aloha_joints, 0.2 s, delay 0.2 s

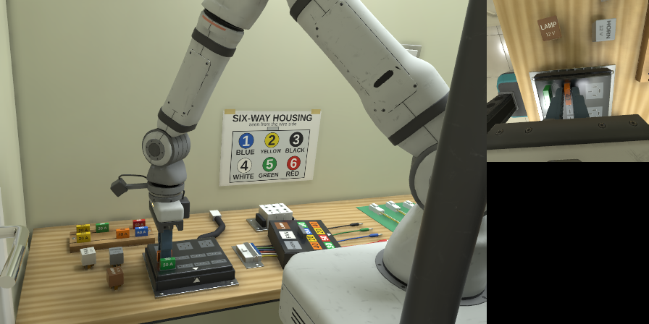R joints -46 41 115 0 25 -45, 392 344 53, 0 0 -100, 100 0 0, 14. Torso joints 548. Base. Camera -357 488 488, 89 -35 -30, -35 -93 7
[-0.802, 0.708, 2.002, 0.009, 0.431, -0.781, 0.13, 0.548, 0.000, 0.000, 0.000]

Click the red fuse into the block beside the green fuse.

[-0.802, 0.695, 2.004, 0.009, 0.442, -0.781, 0.21, 0.548, 0.000, 0.000, -0.001]
